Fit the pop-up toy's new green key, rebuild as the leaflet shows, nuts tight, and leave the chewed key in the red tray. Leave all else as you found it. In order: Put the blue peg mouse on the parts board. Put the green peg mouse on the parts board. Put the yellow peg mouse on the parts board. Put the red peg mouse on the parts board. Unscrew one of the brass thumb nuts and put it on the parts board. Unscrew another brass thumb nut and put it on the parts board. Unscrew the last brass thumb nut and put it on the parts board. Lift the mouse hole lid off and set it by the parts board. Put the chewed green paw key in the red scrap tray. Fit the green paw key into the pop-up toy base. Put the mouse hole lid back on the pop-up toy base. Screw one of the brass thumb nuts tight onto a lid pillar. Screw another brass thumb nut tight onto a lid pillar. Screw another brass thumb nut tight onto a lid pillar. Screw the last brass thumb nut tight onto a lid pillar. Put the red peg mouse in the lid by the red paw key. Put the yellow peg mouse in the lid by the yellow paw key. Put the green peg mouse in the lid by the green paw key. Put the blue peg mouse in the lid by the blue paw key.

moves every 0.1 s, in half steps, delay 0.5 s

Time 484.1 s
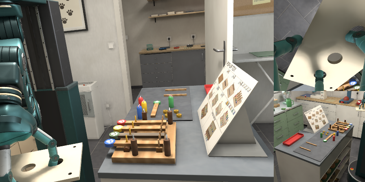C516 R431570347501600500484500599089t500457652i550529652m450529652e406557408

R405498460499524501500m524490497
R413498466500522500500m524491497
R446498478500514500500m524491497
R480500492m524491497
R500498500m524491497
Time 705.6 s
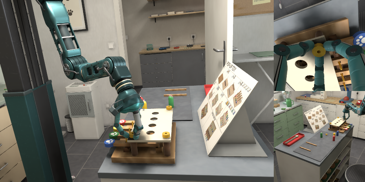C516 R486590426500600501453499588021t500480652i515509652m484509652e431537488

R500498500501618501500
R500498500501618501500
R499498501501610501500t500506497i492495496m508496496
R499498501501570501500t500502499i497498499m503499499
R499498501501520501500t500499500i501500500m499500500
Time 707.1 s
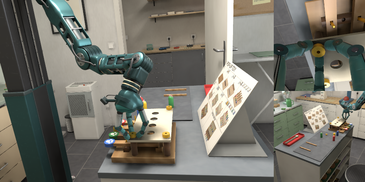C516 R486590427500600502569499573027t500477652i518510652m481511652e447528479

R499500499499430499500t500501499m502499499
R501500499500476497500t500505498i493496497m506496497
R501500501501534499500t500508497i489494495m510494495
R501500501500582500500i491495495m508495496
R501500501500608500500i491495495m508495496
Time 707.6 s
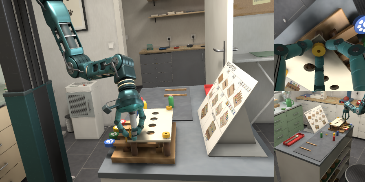C516 R486589426500600501470499595027t500477653i519511653m481511653e433536487

R501500501500618500500t500507497i490494495m509495496
R500500500499618501500t500508497i489494495m510494495
R501500499500618503500t500509496i489493494m511494494
R501500499500620503500
R500500500501620501500
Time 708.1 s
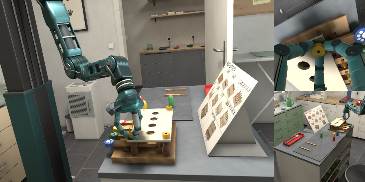C516 R486590426500600501466499594020t500480652i515509652m485509652e432536488

R500500500501618501500
R499500499501614501500t500507497i491495495m509495495
R497500500501580501500t500503499i496498498m504498498
Rt500499500i501500500m500500501
R499500501500470500500t500498500m499500500
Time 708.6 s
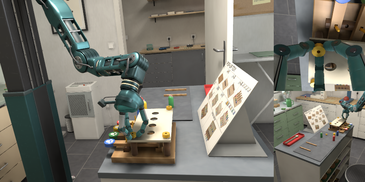C516 R487590426501600500566499575020t500481652i515509652m485509651e446529480

R500500500500416500500t500498500i501501500m499501500
R499500501500386500500t500498500i501501500m498501500
R499500501500380500500t500498500i502501500m498501500
R500500500499378499500t500499500i502501500
R500500500499380499500m499501499
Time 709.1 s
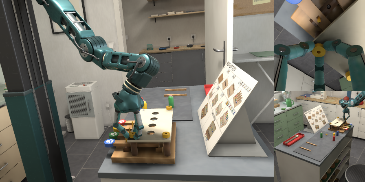C516 R487590426501600500600499507021t500480652i516509652m484509652e455518470

R499500499497380500500
R499500499497380497500t500500501i499500501m500500501
R499500499497384497500t500503501i497498501m502499502
R499498499497388497500m502499501
R501500499499420499500t500501500i496498500m504498501
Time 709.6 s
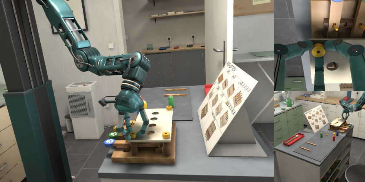C516 R487590427500600502555498583027t500477652i518510652m482511652e444530481

Rt500506497i496498498m504498498
R503502506501524499500t500511495i493496495m510495495
R503504509501574499500t500515494i488493493m514492492
R503502506500604500500i489494494
R503500503500614500500m512493494
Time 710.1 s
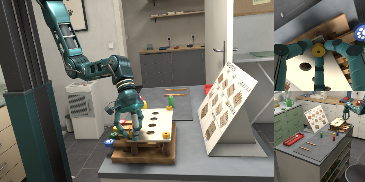C516 R486589426499600500455499589027t500475654i517510653m482511653e431537487

R503500500500618500500t500510496
R503500500499620501500
R503500500499620501500
R501500499500618503500
R499500501503618503500t500512495m509496496
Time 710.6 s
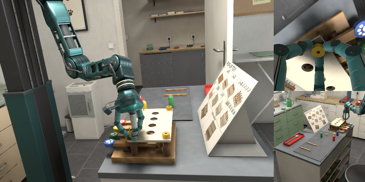C516 R486590426500600501482499598021t500478653i514508651m483510652e434536487

R496500504501620501500t500513495m506498498
R497500503501590501500t500506498i495497498m504499499
R497500500501544501500t500496501i502501500m502499499
R499500499501482501500t500494502i503502501m502499499
R499500501500426500500t500494501i503502500m501500499
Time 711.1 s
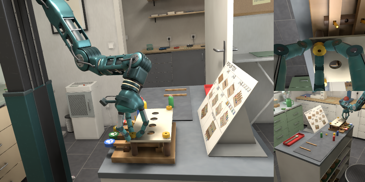C516 R487590426501600500577499564024t500475654i517510652m486508651e448527478

R499500501500394500500t500495500i503502500m500500499
R497500503500384500500t500498500
R499500501500382500500m499500499
R500500500499382499500t500502499i501501501m497502501
R499500499499382499500t500507499i497498501
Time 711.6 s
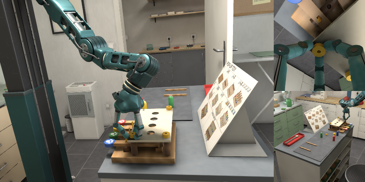C516 R487590426500600500599500514024t500477653i516510652m483510652e455518471

R499500499497382497500
R500500497496410499500t500505500i497498501
R500500497496456499500t500501500i499500500m501500500
Rt500504498i496498498m506497498
Rt500508496i492495495m510494496
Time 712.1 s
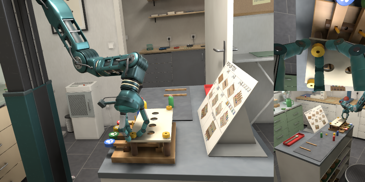C516 R487590427500600502542498591030t500473653i519511652m482510651e442531483

Rt500505497i495497497m506497497
R503500500500528500500t500506497i494497497m505497498
R503500500500572500500t500507497i493496497m506496497
R504500499500604500500t500508497i492495496m508496497
R504500499500614500500t500508497i491495495m509495496
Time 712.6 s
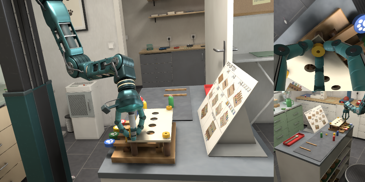C516 R486590426500600500483500598024t500478653i515509652m481511652e434536487

R503500497500616500500
R501500499501616501500m508496496
R500500503501618501500m506497497
R501500504501618501500i489493495m504498498
R503500503501590501500t500505498i495497498m503498499
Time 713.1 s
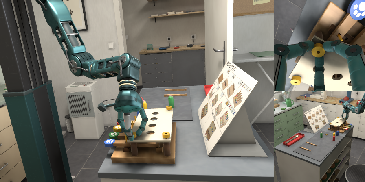C516 R486590426500600501526499597021t500480651i514508651m483510651e440533485

R501498499501544501500t500496501i502501501m502499500
R500500497501484501500t500495502i503502501m501499500
R500500497501426499500t500495501i504502500m500500499
R499500501501392499500
R497500503500382500500i502501500
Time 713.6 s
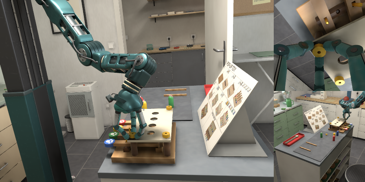C516 R487590426501600500596499526021t500480652i515508651m483510651e453521473

R499500501497382500500
R500502500497382500500
R500502500499382499500t500501500i502501501m497501502
R497500500499382499500m496502502
R497500500499384499500t500506500i498499501m500500502
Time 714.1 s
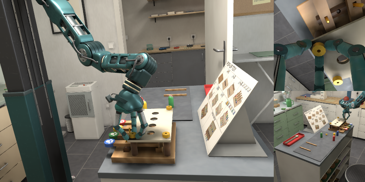C516 R487590426501600501591499540026t500475653i518510651m484509650e451524476

R497500500499386499500m502499501
R499500499499412499500t500506500i496498500
R501502501500456497500t500504499i498499500m500500501
R503504506501508499500t500508496i496498498m506497497
R501504510503558500500t500512495i492495496m512493495
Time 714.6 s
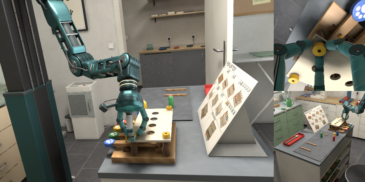C516 R487590426500600501498499600029t500475653i519511652m482511651e436535486

R501504507503588500500t500514494i489494494m514492493
R501502504501600499500
R503500503500602500500
R504500501500604500500t500509496i490494495
R504500499500604500500
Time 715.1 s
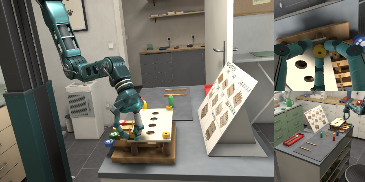C516 R486589425500600500446500584028t500475654i517510652m480511653e431537487

R501500499501604501500
R500500500501602501500m509495496
R500500503501602501500
R501500504501582501500t500512495i488493494m508496496
R503500503501544501500
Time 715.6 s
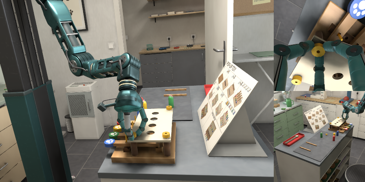C516 R487590427501600500526499596020t500480652i515508651m485509651e439533485

Rm511495495
Rt500510496m512495495
Rm511495495
Rm511495495
Rm512495495
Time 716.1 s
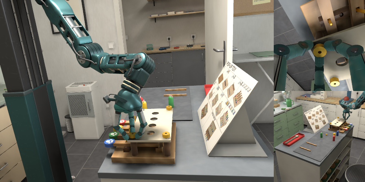C516 R486590426501600500590499543023t500478653i516509651m483510652e451524475

Rm512495495
Rm512495495
Rm511495495
Rm512495495
Rm512495495
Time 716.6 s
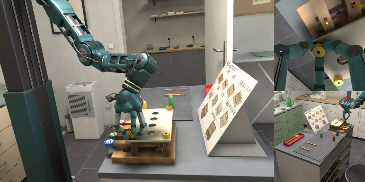C516 R486590427500600500593500538022t500479653i515508651m483510652e452522474

Rm512495495
Rm512495495
Ri491495495m512495495
Rm512495495
Rm512496495
Rm512496495
Rm512496495
Rm512496495
Ri491495496m511496495
R500500497500500500500t500505498i496498498m506498498
Rt500499500i501500500m500500501
Rm499501500
Rt500498500i501501500m498501500
R501480499496498496500t500497500i502501500
R503446503487498487500t500496500i502501500m497502500
R506424514479494481500i503502499m497502500
R521420538475478477500i504502500m497502500
R542430563475462480500i504502501
R560456581486450491500m498501501
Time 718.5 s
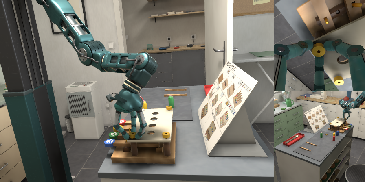C516 R487590426500600500593500538025t500477653i516510651m482510652e452522474

R570482591497442506500i502501501
R571498595503438517500
R566506598506438520500
R559512602507436518500
R552518606506436517500
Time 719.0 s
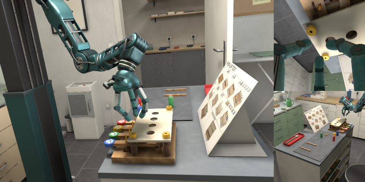C516 R492572432517597484585493552033t500473653i521512651m478512652e444532486

R547522608503438514500
R544524608503438511500
R542530608503436509500
R537534606501438507500
R530538608501438504500
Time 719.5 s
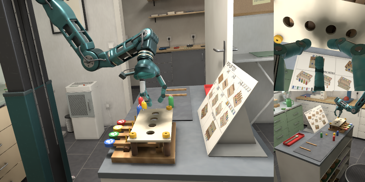C516 R509571458511599494546500589036t500473653i522513652m477513653e449531496

R526540609501440501500
R519546608501442501500
R512550606500444500500
R508556605501444499500
R505564596501450499500
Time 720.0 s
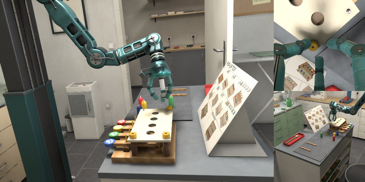C516 R520579486501600499490501600036t500473653i522513652m477513653e452531507

R504572575501460499500
R502568554501472499500
R500542525
R500514506501496499500
hold
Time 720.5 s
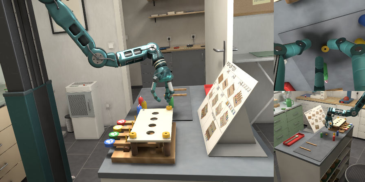C516 R525591515500600499441500581036t500473653i522513652m477513653e450532517

hold
R500500500
hold
R504508499
R507516496
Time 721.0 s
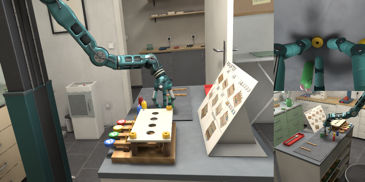C516 R525604527500600500425500566036t500473653i522513652m477513653e450531521

R506522497
R501524499
R499524499
R500520500t500502500m502499500
R501512501t500506500i496498501m505497500
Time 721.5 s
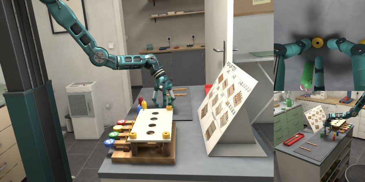C516 R525605527500600500424500566036t500473653i522513652m477513653e450531521

R500506500500502500500
R500502500t500506500i496498500m505497500
Rt500505500i495497500m505497500
Rt500503499i495497498m504498498
Rt500506497i491495496m508495496
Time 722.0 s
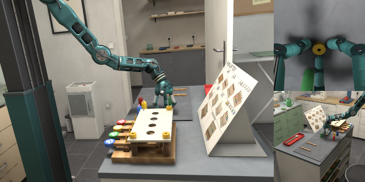C516 R526610526500600500425500566035t500474653i522513652m477513653e453529521

Rt500509495i487492493m512493493
Rt500510496
R500498500t500509496
R497470494
R492430486500498500500
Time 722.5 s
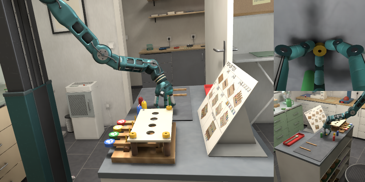C516 R526611526500600500425500566022t500481653i518510653m483510653e454529522

R478404469500496500500
R461402449500494500500
R445412430500494500500
R437424416501492501500
R431442408500492503500
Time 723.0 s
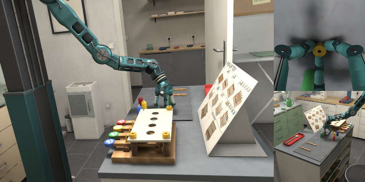C516 R526609526500600500425500566020t500482652i517510652m485509652e453530521

R429462402499490501500
R429486402499490501500
R431510408499492501500
R451518436499494501500
R478512472
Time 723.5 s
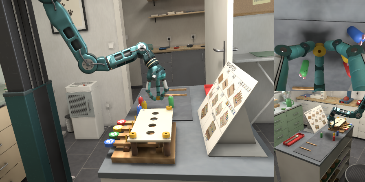C516 R517588514501600500422501563020t500482652i517510652m485509652e436538513

hold
hold
hold
hold
R499512499i489492494m510493495
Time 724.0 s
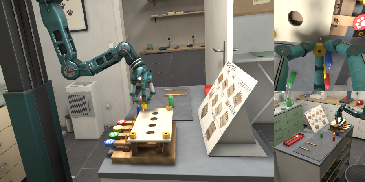C516 R498583489500600500417500556020t500482652i517510652m485509652e420542508

R501526499
R500528500
R501522501
Ri489492494m510493495
R500504500i489492494m509493495
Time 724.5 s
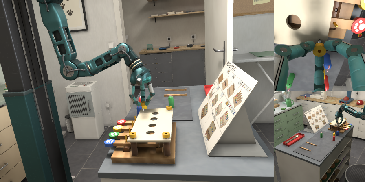C516 R498584488500600500417500556020t500482652i517510652m485509652e420542508

Ri489492494m509493495
Ri489492494m509493495
R501502501500506500500i489492494m509493495
R500500500501538501500i489492494m509493495
R500500500501574501500i489492494m509493495
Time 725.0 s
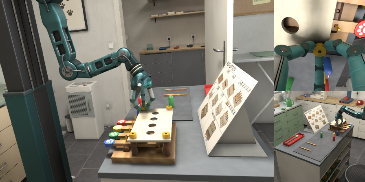C516 R498589488500600500417500556020t500482652i517510652m485509652e419542508

R500500500500594500500i489492494m509493495
R500500500500596500500i489492494m509493495
R500500500500596500500i489492494m509493495
R500500500500596500500i489492494m509493495
R500500500500596500500i489492494m509492495
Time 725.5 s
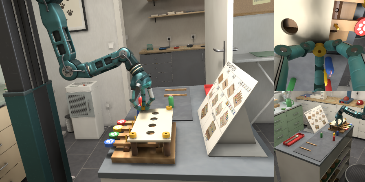C516 R498589488500600500424500565020t500482652i516509652m485509652e420542508

R500500500501590501500t500507497i492494496m507494497
R500500500500558503500t500502499i497498499m502498499
R500500500500516503500t500499500i501500500m499500500
R499500501500458500500t500499500
R499500501501412499500t500498500i501501500m498501500
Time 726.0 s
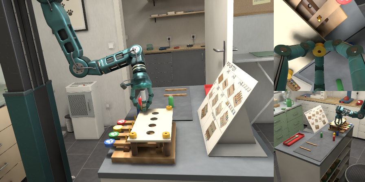C516 R498589488501600500499500600020t500482652i516509652m485509652e432539508

R499500501500390500500t500498500i502501500m498501500
R500500500500386500500t500497500i503502500m497502500
R500500500500386500500i502501500
R500500500500388497500t500503500i498499500m502499500
R501500499500388497500t500505500i496498500m504498500
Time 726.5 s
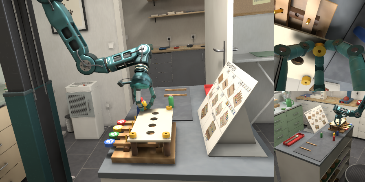C516 R498589488500600500530500596023t500480652i518510652m483510652e437538508

R501500499500394497500
R501498499500432497500t500501500i499499500m501499500
R500498500500482497500t500503498i496498498m504498498
R500500500501542499500t500507496i491495495m509495495
R500502500501586501500t500509496i488493494m512493494
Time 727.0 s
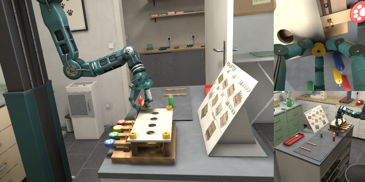C516 R498589488499600500435499576028t500477652i520511652m481511652e422542508

R500500500500608500500t500509496
R500500500500614500500i490494495m510494495
R500500500500614500500
R500500500499614501500
R500500500499612501500i491495496
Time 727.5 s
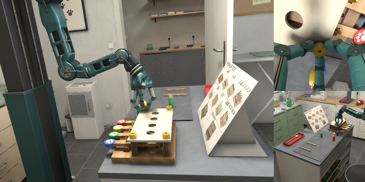C516 R498589488500600500411500546021t500481652i517510652m484509652e418542508

R500498500501604501500t500507497i493496497m507495496
R500498500501568501500t500502499i498499499m503498499
R500500500501520501500t500499500i501500500m499500500
R499500501500460500500t500499500m499501500
R499500501500412500500t500498500i501501500m498501500
